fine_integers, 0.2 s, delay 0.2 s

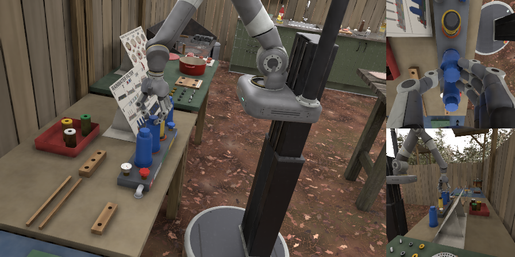R 516 22 208, 0 0 -100, -96 29 0, 36, tips 0 -28 175, 30 24 177, 0 31 178, -30 24 176. Base. Camera 476 1195 813, -10 -87 -48, -99 5 12
51562,2236,20777,18696,-25244,25,3635,0,-2821,17471,3034,2443,17657,0,3144,17812,-3034,2409,17637,0,0,0

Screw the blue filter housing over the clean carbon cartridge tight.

51423,2207,20840,10229,-29680,-24,2063,0,-1221,16971,3034,1743,17557,0,1589,17415,-3034,1709,17537,5,-1,0
